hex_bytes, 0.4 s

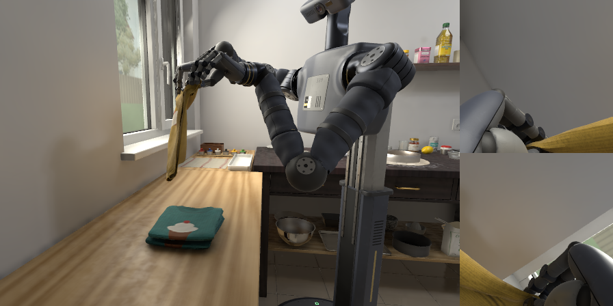R -186 -64 1014, -37 92 11, -91 -34 -25, 0, tips 15 40 125, 21 53 126, 2 48 126, -13 47 122, -28 49 109. L -93 -65 665, -67 57 -47, 47 82 32, 0, tips 15 -37 124, 21 -50 126, 5 -49 126, -13 -47 122, -28 -49 109. Base. Camera 1206, 0 17 99, 100 0 0

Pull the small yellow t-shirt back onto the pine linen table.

800800800800800800FFF800800800800800800800800800800800800800800800800800800800800800FFF800800800800800800800800800800800800800800800515851518
